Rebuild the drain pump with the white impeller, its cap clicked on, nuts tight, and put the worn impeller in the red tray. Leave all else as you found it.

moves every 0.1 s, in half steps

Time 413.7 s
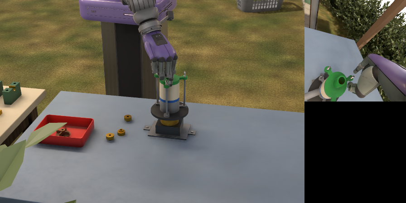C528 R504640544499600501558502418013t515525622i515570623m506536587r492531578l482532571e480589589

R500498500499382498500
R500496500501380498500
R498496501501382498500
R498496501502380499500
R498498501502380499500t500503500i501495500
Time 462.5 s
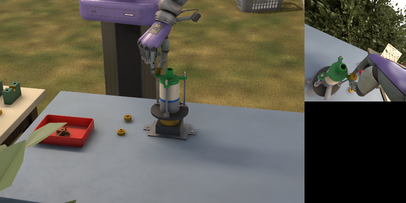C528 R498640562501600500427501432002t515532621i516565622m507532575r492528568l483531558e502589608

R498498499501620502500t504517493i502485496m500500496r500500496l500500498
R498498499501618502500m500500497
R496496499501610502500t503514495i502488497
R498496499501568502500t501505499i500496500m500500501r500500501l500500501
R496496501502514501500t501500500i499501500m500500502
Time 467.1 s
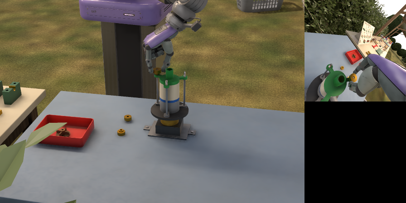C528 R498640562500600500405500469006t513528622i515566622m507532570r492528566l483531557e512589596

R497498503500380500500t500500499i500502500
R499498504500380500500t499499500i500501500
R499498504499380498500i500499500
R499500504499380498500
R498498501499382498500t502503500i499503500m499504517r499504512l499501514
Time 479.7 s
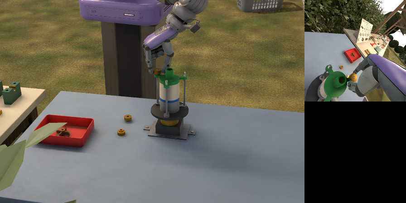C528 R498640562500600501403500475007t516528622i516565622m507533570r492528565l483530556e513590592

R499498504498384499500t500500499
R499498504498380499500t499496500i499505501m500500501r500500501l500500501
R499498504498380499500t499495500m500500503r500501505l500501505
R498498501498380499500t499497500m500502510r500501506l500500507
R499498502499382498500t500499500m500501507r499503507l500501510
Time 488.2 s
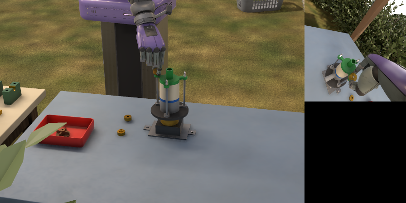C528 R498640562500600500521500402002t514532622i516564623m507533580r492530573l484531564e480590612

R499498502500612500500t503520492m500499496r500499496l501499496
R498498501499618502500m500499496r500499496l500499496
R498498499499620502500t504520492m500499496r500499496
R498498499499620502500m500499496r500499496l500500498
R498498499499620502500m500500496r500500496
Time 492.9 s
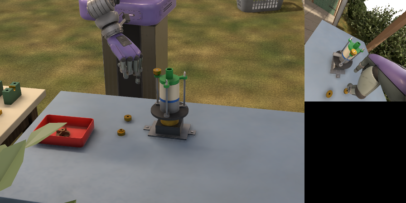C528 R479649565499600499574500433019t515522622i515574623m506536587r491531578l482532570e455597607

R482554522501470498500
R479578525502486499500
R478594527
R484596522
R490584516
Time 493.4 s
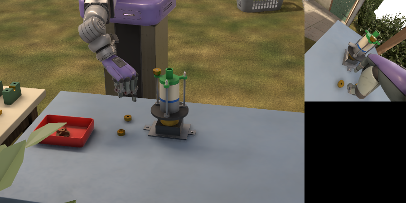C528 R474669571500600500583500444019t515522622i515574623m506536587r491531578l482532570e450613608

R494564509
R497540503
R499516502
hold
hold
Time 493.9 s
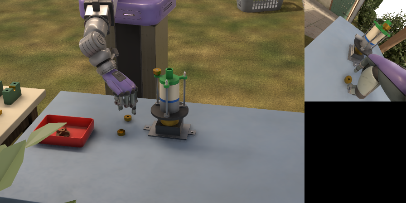C528 R474679572500600500583500444019t515522622i515574623m506536587r491531578l482532570e449621608

hold
R498498501
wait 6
R498510501
R498522501
R498528501
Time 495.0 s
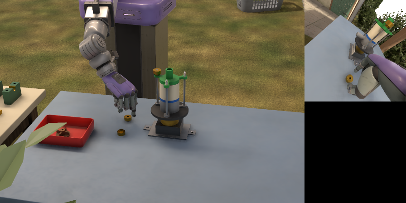C528 R473682571500600500583500444019t515522622i515574623m506536587r491531578l482532570e449623608

R498524501
R498518501
R499512502
R499508502
hold
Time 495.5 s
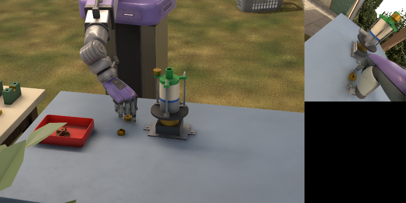C528 R473686571500600500582500443019t515522622i515574623m506536587r491531578l482532570e449627608

hold
Rt500502500i500492500
Rt500506500i501489499
hold
Rt500505500
Rt500505500
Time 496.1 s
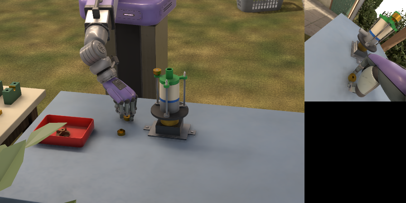C528 R473686571500600500583500443009t515527622i516564622m506536587r491531578l482532570e449627608

Rt500501499i499503500
Rt501510497i501493499m500499498r500500498l500500499
Rt502519493i503481495m500498496r500499496l501499496
Rt503525490i504474492m500498496
Ri504476492m500498496r500499496l502499496
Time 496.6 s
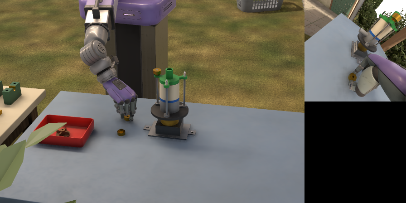C528 R473686571500600500583500443004t515530621i516563622m506535584r492531576l483531567e449627608

Rt503525490i504475492m500498496r500499496l502500496
Rm500498496r500499496l501500496
Rm500499496r500499496l501499496
Rt504526489m500499496r500499496l500499496
R498488501m500499496r500499496
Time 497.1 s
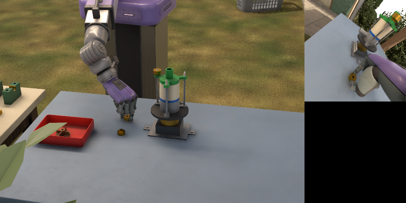C528 R473686571500600500583500443002t514530622i516562622m506532578r492529571l484530561e449627608

R498472501m500499496r500499496l500500498
R500448500500496500500t505526489m500499496r500499496l500501498
R504426501500494500500
R508406500500492500500m500500497r500500497
R511398497500492500500
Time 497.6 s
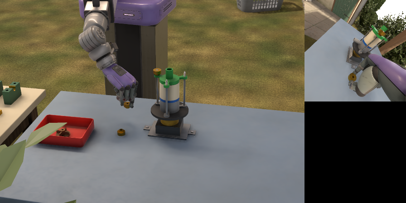C528 R474674571500600500584500446002t515530622i516562622m507531573r492528566l483531557e450615608

R518394495500492500500
R527394491499490498500m500501498r500501497
R537396487499490498500
R545402485500490500500
R557408482500492500500
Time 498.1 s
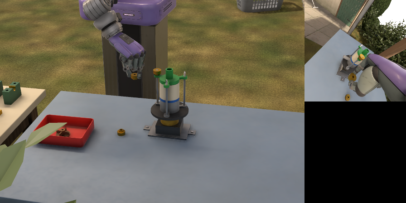C528 R482645568500600499589500454002t515530622i516562622m507532570r492529564l483531557e455594604

R568418479501492498500
R580432474501492498500
R586446472501490498500
R593462469501490498500
R593482469501492498500
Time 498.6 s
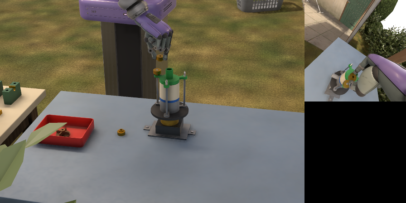C528 R503629562500600500592500461002t515530622i516562622m507532570r492529564l483531557e472581594

R584502473498492499500
R563518482498494499500
R538526490499496498500
R518528496
R504522499
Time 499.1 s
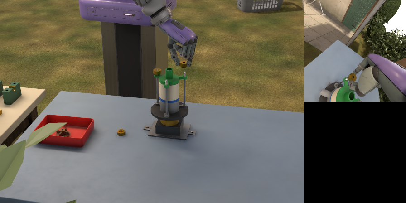C528 R518632557500600500594500465002t515530622i516562622m507532570r492529564l483531557e484584588

hold
hold
hold
Rt506526489
hold
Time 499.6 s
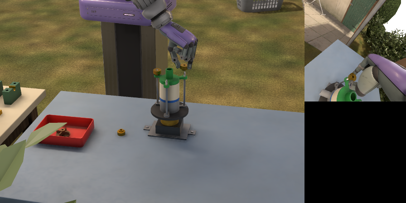C528 R518635557500600499594499465002t516530622i516562622m507532570r492529564l483531557e484585588

hold
R499500502502500499500
R499502502
R499502502
R499502502
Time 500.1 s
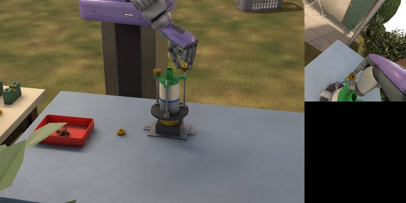C528 R518635557501600501594499465002t517530622i516562622m507532570r492529564l483531557e484586587

R498502501
R498502501t502526489
R498502501
R499502502
hold
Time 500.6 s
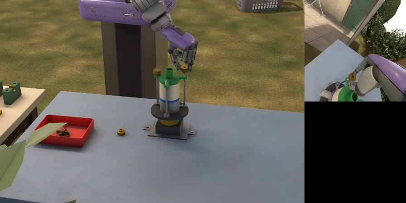C528 R518636557501600501594499465002t516530622i516562622m507532570r492529564l483531557e484587587

R499502502
hold
hold
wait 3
R497496503
hold
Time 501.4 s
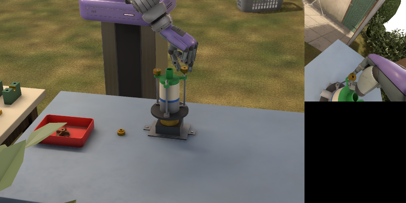C528 R518637557501600501594499465002t516530622i516562622m507532570r492529564l483531557e484587587

hold
hold
R498498501
R498500501
hold
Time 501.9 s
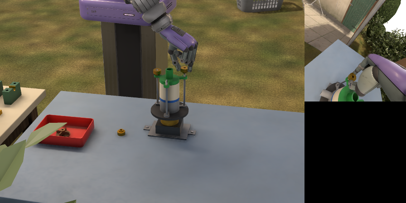C528 R518637557501600501594499465002t516530622i516562622m507532570r492529564l483531557e484587587

hold
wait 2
R499502504
hold
R498504501
R498504501
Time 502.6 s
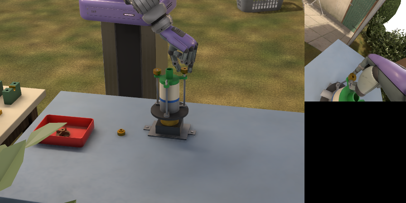C528 R518638557501600501594499465002t516530622i516562622m507532570r492529564l483531557e484588587

hold
R498502501
R498504501
hold
hold
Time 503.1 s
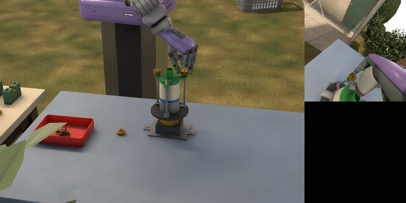C528 R518639557501600501594499465002t516530622i516563622m507532570r492529564l483531557e484589587

hold
R497498503500506500500t502524490i504476492
R497498503500518500500t502523491i503478493
R497498503500534500500t502522491
R497498503500552500500t503521492i501479493
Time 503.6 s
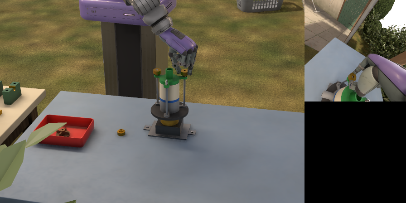C528 R518639557501600501589499454002t515531621i516563622m507532570r492529564l483531557e485589590

R497498503500576500500
R497498505500596500500t503520492i503480494
R497498505499606502500
R497498505499606502500t503519493
R497498503498608501500
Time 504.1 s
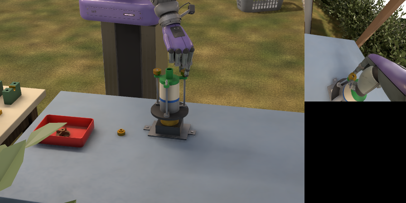C528 R518639557502600501529500404002t515531621i515564622m507532570r492529564l483531557e496589606

R499498504498608501500
R499498504499608502500
R499498504499608502500
R499498504499608502500
R499498504501600502500t501515495i502485496
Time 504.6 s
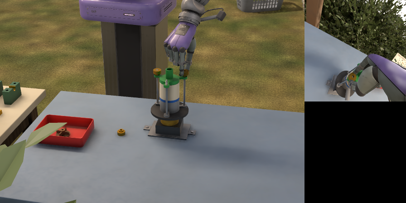C528 R518639558501600498439500421002t516531622i516563622m507532570r492529564l483531557e518589604

R500498500503560503500t501505499i501495499r500500499
R501496498504508501500t500499500i500501500r500500501l501500500
R501498498502450501500r499500500l499500500
R500498500502408501500i500501500r500500499l499500500
R499498502500386500500t501500499i500501500r500500499l500500501
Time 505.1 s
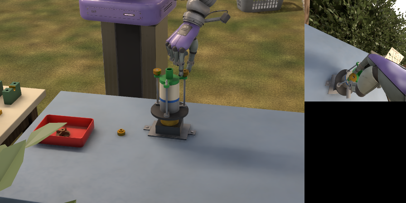C528 R518639557500600501444500417006t516528622i515566623m507532570r492529565l482531556e518589604

R498498501501380498500t500498499i500502500l501500500
R498498501499380498500t500496500i500503500
R498496501499382498500t500497500i500503500
R498496501499382498500
R498496499499380496500t499501500i499502500m500504517r499503514l499501514
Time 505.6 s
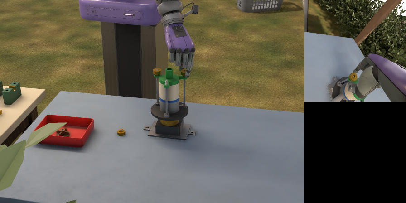C528 R518639558498600502543502410011t516525621i515569623m507532570r492529564l483531556e494589604

R499496498499380496500t499504500i499498500
R499496498499386496500i500494500
R498496499499424496500t500504501i501493500
R498496499499462496500t500503501i500497500
R498496501501490498500t500501500i500501500
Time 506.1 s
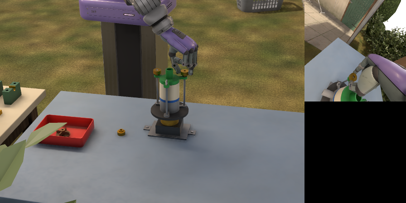C528 R518639557500600500594500465007t515529622i515566623m507536587r491532578l482532570e485589588

R498498501500502500500t501507498i501493499m500499498r500499498l501500500
R498498501500510500500t502514494i503484496m500498496r500499496l501499497
R499498502500522500500t502519492i503478494m500498496l502499496
R499498502500558500500m500498496r500499496
R497498503500594500500t502519493i503479494m500498496r500499496l502500496
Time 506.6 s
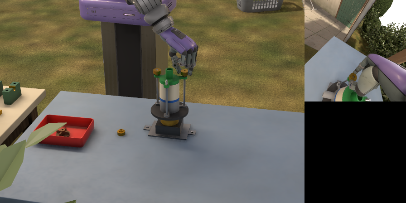C528 R518639557500600501585501448003t515531621i515564622m507534583r491531575l483531566e486589593

R497496503500614500500m500498496r500499496l501500496
R499498502500618500500m500499496r500499496l501499496
R499498502498618501500t502518493m500499496r500499496l501499496
R499498502498620501500m500499496r500499496l501500496
R498498501498620501500m500499496r500499496
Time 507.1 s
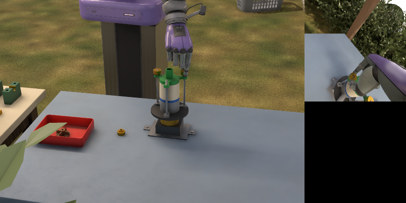C528 R518639557501600501500501400002t515532621i515565623m507532577r492529570l484530560e503589607

R498498499499618502500m500499496r500499496
R498498499501618502500m500500496r500500496l500500498
R498496499501614504500
R498496501499572504500
R498498501499530502500t503520492m500500497r500500497
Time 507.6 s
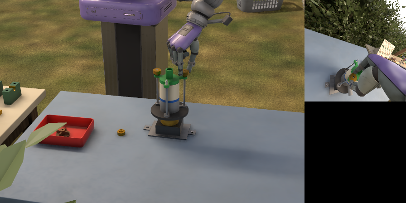C528 R518639557501600499420500440002t514531621i516564622m507532572r492529566l483530556e524589599

hold
hold
R498496501502494501500t502515495i502485497
R498496501502482501500t501505498i501495499m500500501r500500499
R498498501500446500500t500499500i500501500r500500501
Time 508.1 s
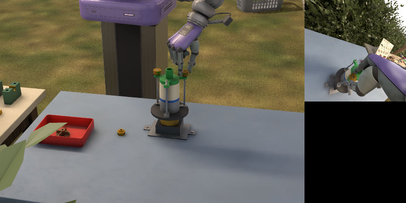C528 R518639557500600500422500438003t515530622i516564622m507532570r492529565l483530556e523589599

R499498502500408500500
R498498501500386500500t499500500i500501500
R498498501501380498500t499499500i500501500r500500499
R498498501499380498500t499498500i500502500r500500499
R499496502499382498500t499497500i500503500
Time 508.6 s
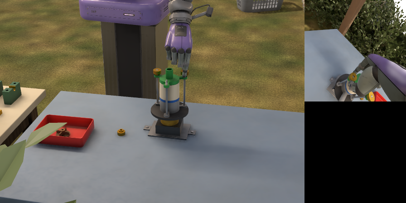C528 R518640557499600502504502400006t515528622i515567623m507532571r492528566l484530556e503589607

R498496501499382498500i500502500
R498496499499380496500t500502500i500499500m499504516r499503512l499502514
R498498499499382496500t501505500
R498496499499388496500i499500500l499502512
R498496499499422496500t500502500i500498500
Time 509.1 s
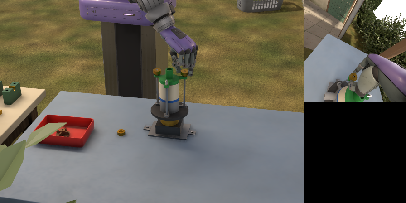C528 R518639557499600500587501450007t515530622i515568623m506536586r491531578l482532569e486589592

R498496499501462498500t500508498i501490499m500500499r500499499l500500501
R499498502502490499500t501516494i503481496m501498496r500499496l501499497
R499498502502502499500t502521492i504478494
R499498504500510500500m500498496r500499496l502499496
R499498504500522500500t503521492i503478494m500498496r500499496l502500496
